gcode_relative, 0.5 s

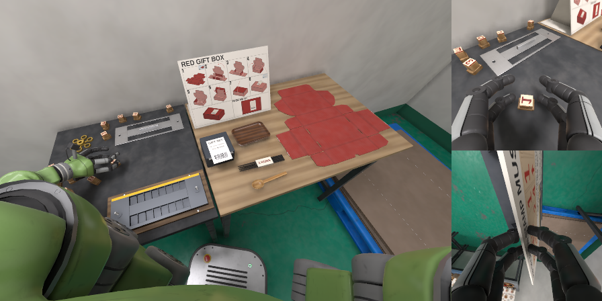R 22 -667 1003, 5 -37 -93, 85 50 -16, 0, tips 18 -7 145, 18 7 146, -18 7 146, -18 -6 146. L 412 523 877, 79 -24 -56, -28 -96 1, 39, tips 18 28 147, 18 -28 146, -18 -27 146, -18 27 147. Base. Head 8 55. Camera 102 9 1453, 57 8 -82, 14 -99 0

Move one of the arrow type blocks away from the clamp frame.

T1 G91 G1 X0.0 Y0.0 Z0.0 A0.0 B0.0 C0.0 S0.5
T2 G91 G1 X74.1 Y9.1 Z27.2 A0.0 B8.1 C8.6 S39.7
